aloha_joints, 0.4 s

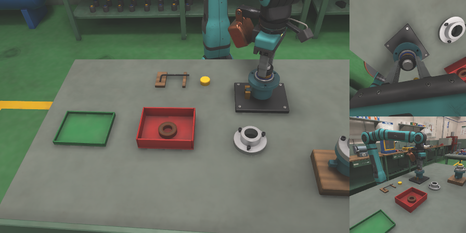R joints -20 -15 112 0 83 131, 475 150 120, 0 0 -100, 93 -36 0, 40. Camera 1178 55 662, -67 -16 -73, -16 98 -7
[-0.348, -0.263, 1.955, -0.002, 1.448, 2.292, 0.36]

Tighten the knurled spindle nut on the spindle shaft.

[-0.349, -0.261, 1.954, -0.001, 1.450, 2.931, 0.50]
